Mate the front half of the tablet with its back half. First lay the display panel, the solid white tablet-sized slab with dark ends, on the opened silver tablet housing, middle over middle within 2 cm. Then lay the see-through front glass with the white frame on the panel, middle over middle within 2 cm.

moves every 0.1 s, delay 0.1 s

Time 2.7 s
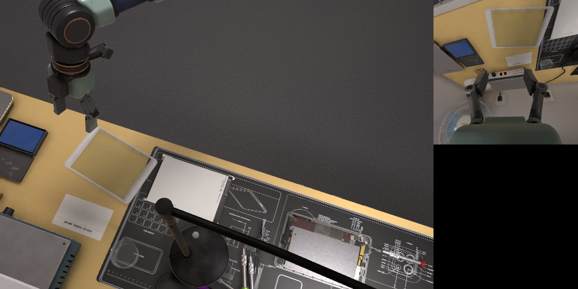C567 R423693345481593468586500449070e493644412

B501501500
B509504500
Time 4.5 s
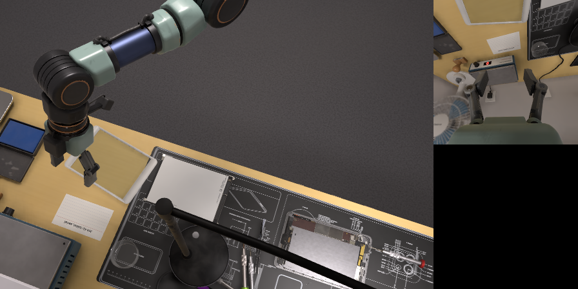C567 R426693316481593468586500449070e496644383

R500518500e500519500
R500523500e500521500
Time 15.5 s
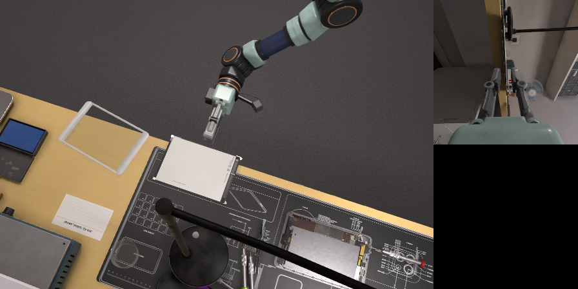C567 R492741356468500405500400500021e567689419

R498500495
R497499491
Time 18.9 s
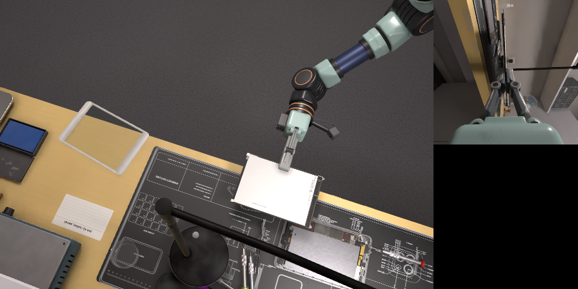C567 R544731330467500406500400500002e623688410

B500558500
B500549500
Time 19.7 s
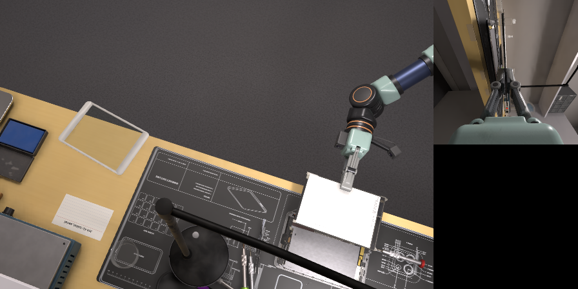C567 R572731320466500406500400500002e649688402

hold
hold
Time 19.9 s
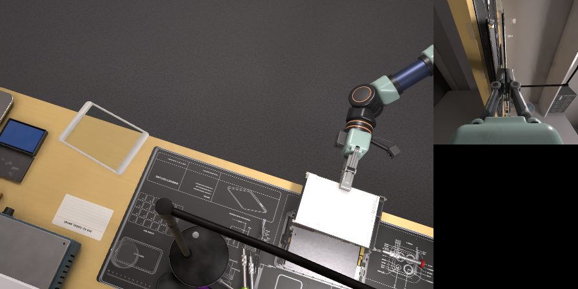C567 R572731320466500406500400500002e649688402

hold
R496498490503499499500
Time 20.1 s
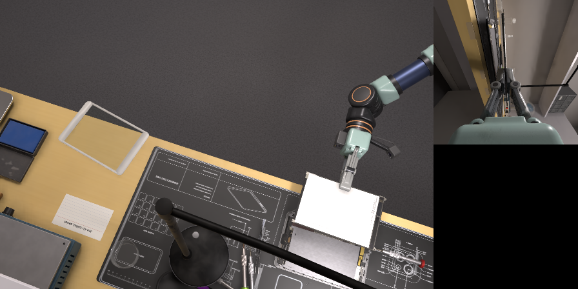C567 R572731320466500406500400500002e649688402

R491496478506499498500
R485493467509499497500
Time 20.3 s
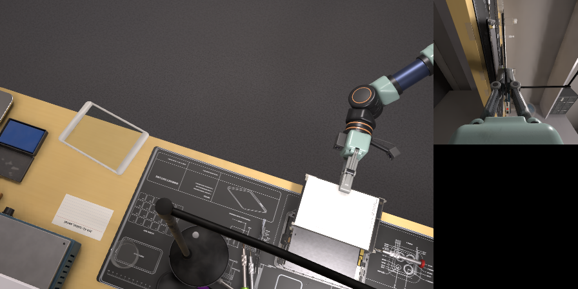C567 R570730316467505406499400496002e646688404

R484493462511498496500
R484493462511498496500
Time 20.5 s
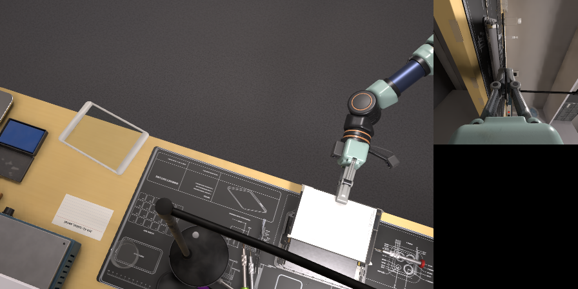C567 R567729308469513406496401487002e640690405

R486495468509499497500
R490500478507500498500
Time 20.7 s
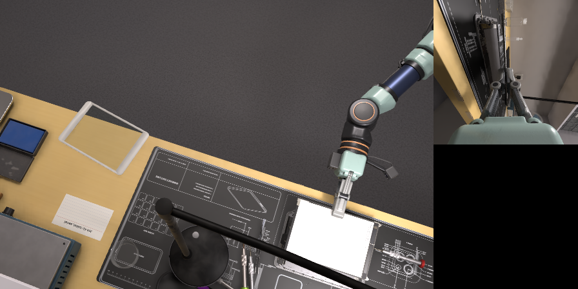C567 R564728301470520407494402481002e635692404

R494505488504500499500
R498510495
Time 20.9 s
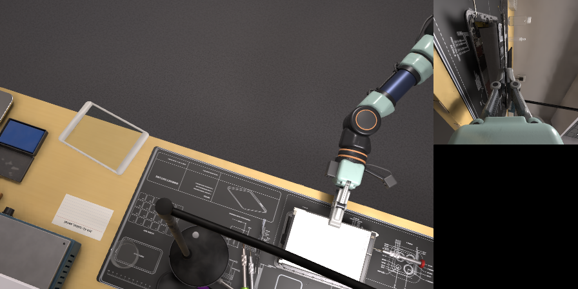C567 R563729298470524408493403477002e633692403

R499511498
R500507500
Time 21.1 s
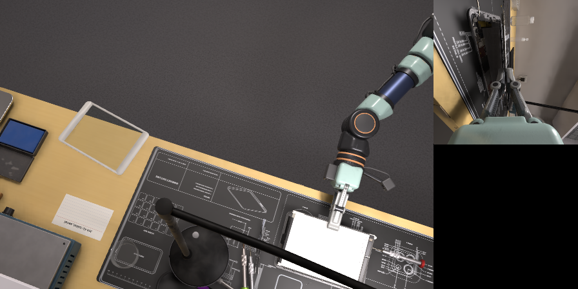C567 R563731297470524408493403477002e632693402

hold
hold
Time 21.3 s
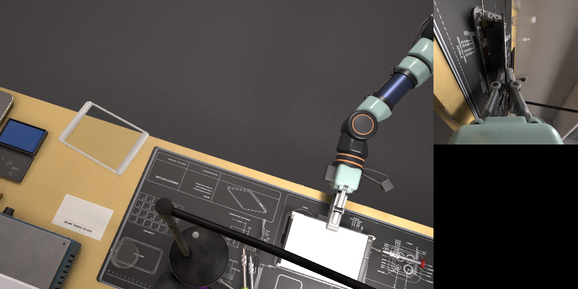C567 R563732297470524408493403477002e632693402

hold
R500500500500500499514
R500500500501500499500
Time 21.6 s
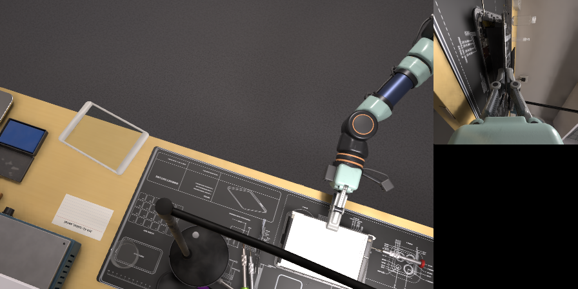C567 R563732298470524408493403477002e632693402

R500500499504500499500
R500500499506500498500
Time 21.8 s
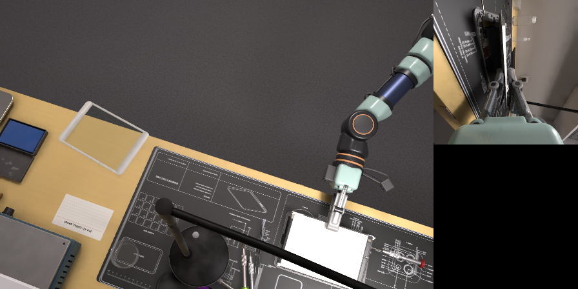C567 R563732297470525408492403476019e632693402

R500500500508500497500
R500501500509500497500
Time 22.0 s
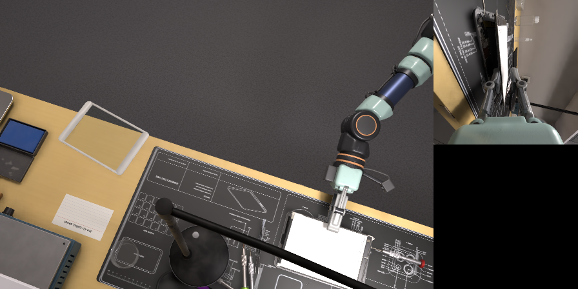C567 R563732297471530409491405471020e632693402

R500502500512499496500
R500502501514500495500
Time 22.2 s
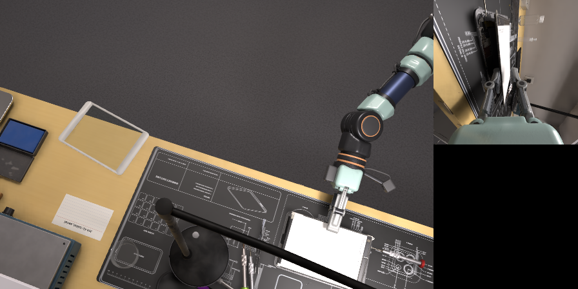C567 R563732297472537412489407464020e631693402

R500503503515500495500
R501504506514500495500
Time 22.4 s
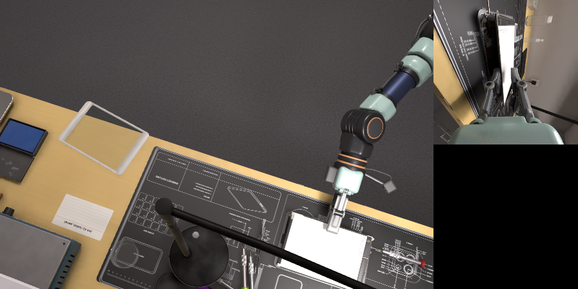C567 R563733298473547416485412455020e630693401

R501504507511500496500
R502504507508500498500
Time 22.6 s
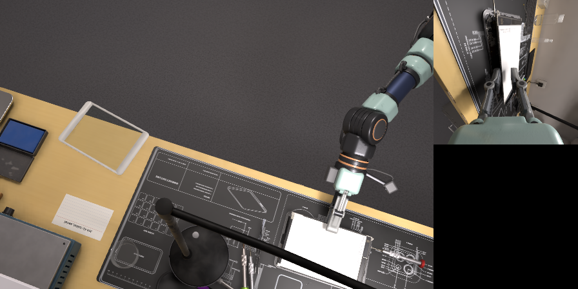C567 R563733299475556421483417447020e629693401

R503503507505500499500
R503501509
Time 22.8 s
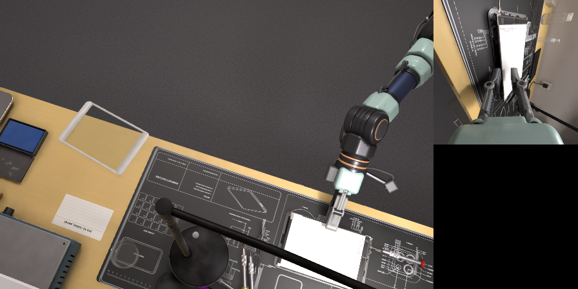C567 R563734300476560424482420443020e629693401

R503495517496501501500
R502490525490501503500
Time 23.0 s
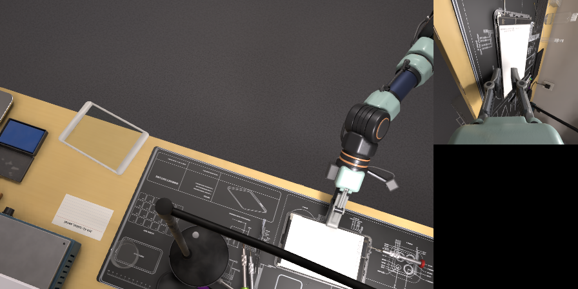C567 R564734302476561424482420442020e632692403

R497492527489501503500
R489494522491502503500
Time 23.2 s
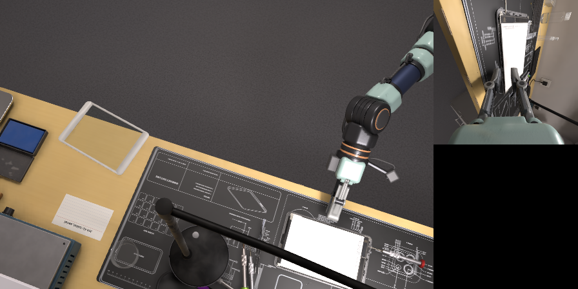C567 R564732308474554420483416449020e638691404

R484496519493503503500
R483497521493503503500
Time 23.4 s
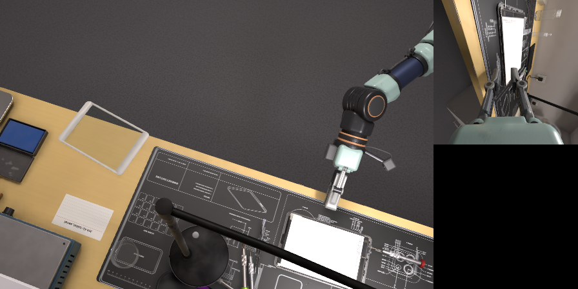C567 R561731313472549417484413454020e641690402

R476498528491503504500
R467498534489504505500
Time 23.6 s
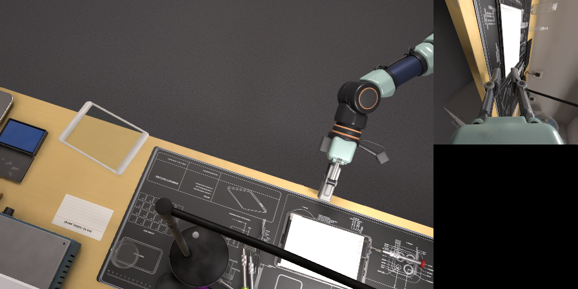C567 R558730317470544415485410459020e643690398

R460500537487506505500
R459503537487506505500
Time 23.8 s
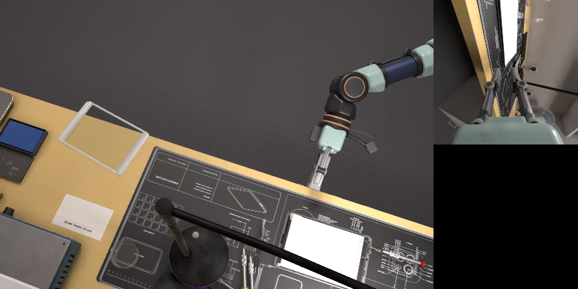C567 R550730325465535413487406468020e642692391

R459508534488505506500
R459512531489505506500
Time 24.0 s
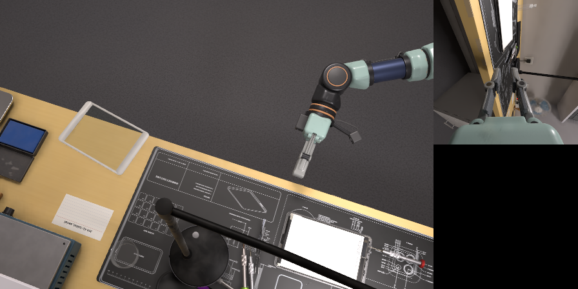C567 R542731333461525411489403478020e635693386

R460515526490505505500
R461518524491505505500
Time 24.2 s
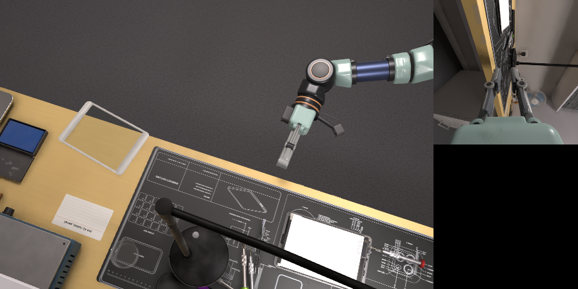C567 R533733339457516411493401486020e626695385

R462520522491505505500
R464520521491505505500
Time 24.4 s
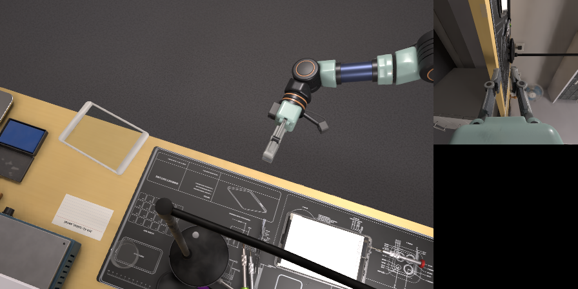C567 R525737343454508412497400493020e615696386

R477513513
hold
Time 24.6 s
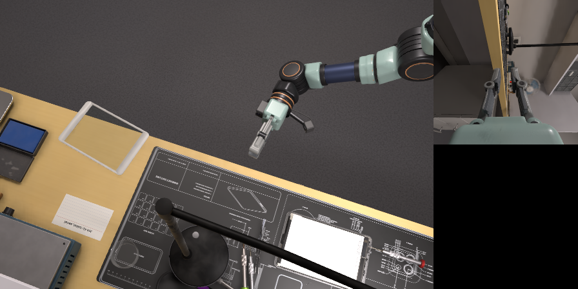C567 R518741348451500413500400500020e606695388

R502502499
hold
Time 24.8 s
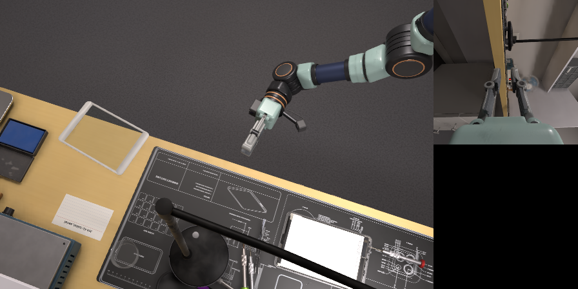C567 R517741348451500413500400500020e606695388

B500499500
B500494500
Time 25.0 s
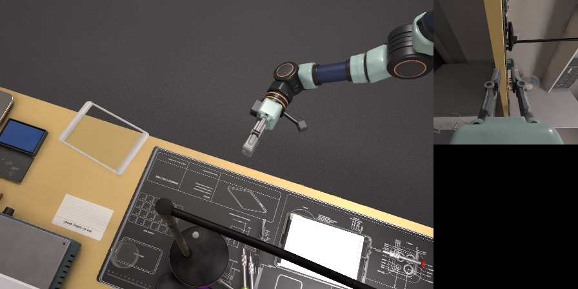C567 R517741348451500413500400500020e606695388

B500484500
B500472500
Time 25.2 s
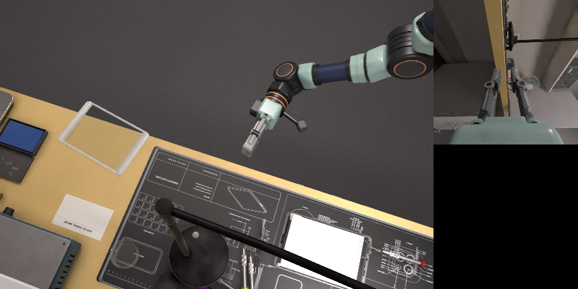C567 R516742348451501413499400500020e604695389

B500462500
B500452499
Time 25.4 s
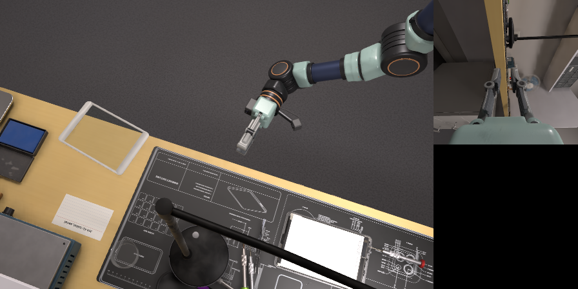C567 R510741350450501413500400499020e597695391

B500444499
B500438499
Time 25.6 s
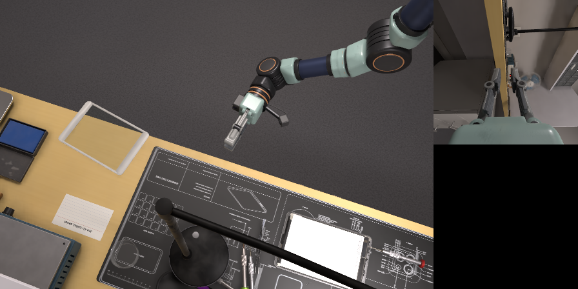C567 R500742354450501413500400499020e586695395

B500433500
B500430500
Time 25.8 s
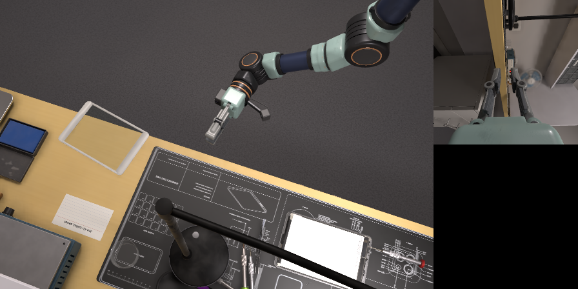C567 R488742358450501413499400499020e573695400

B500431500
B500434499
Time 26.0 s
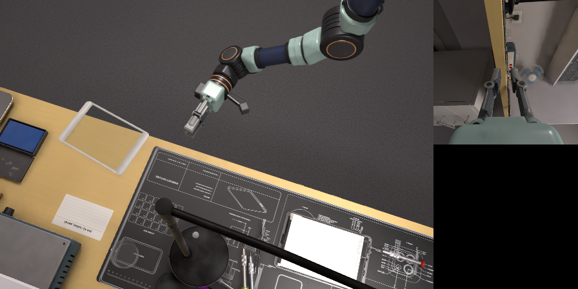C567 R473741363450501413500400499020e559695404

B500438499
B500441500
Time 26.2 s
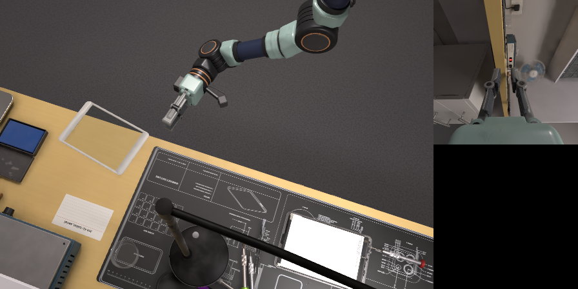C567 R460742368450501413500400499020e546695409

B500448500
B500458500
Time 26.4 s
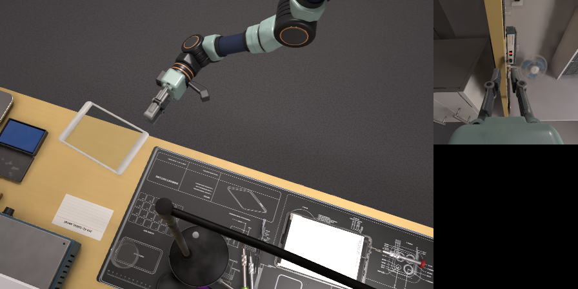C567 R448741372450501413500400499020e535695413

B500469499
B501480500
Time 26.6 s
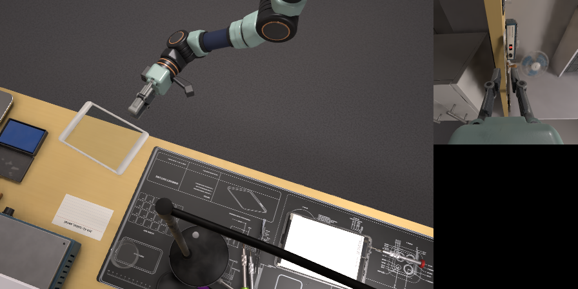C567 R440741375450501413500400499020e529695415

B500491500
hold
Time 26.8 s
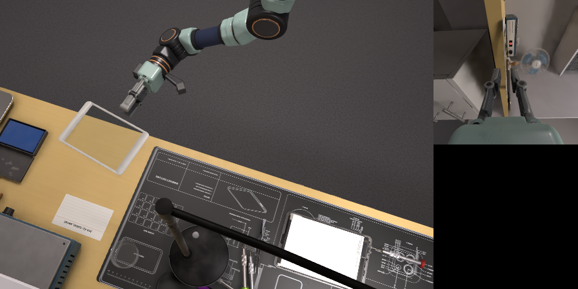C567 R437741376450501413500400499020e526695416

hold
hold
